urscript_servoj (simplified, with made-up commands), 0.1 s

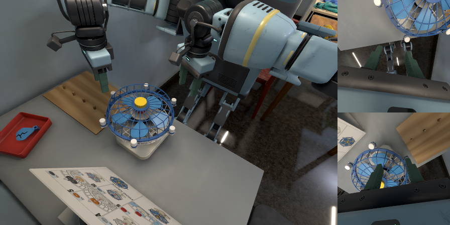R joints 137 41 -93 96 -76 97 -101, 524 -216 272, 1 0 -100, -40 -92 0, 51. L joints 140 15 -89 111 112 -88 72, 367 -1 271, 0 -1 -100, -41 -91 1, 51. Torso joints 383. Base. Camera 789 165 644, -59 -31 -75, -55 83 10
right: servoj([2.3850, 0.7187, -1.6312, 1.6770, -1.3298, 1.6886, -1.7637])
right: rq_move(137)
left: servoj([2.4471, 0.2617, -1.5499, 1.9445, 1.9531, -1.5411, 1.2651])
left: rq_move(136)
set_torso([0.383])
set_base([0.000, 0.000, 0.0000])

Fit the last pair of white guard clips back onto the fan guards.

right: servoj([2.4164, 0.8444, -1.6056, 1.8219, -1.2964, 1.7339, -1.8036])
right: rq_move(121)
left: servoj([2.4784, 0.3477, -1.5522, 1.9822, 1.9864, -1.5545, 1.2888])
left: rq_move(123)
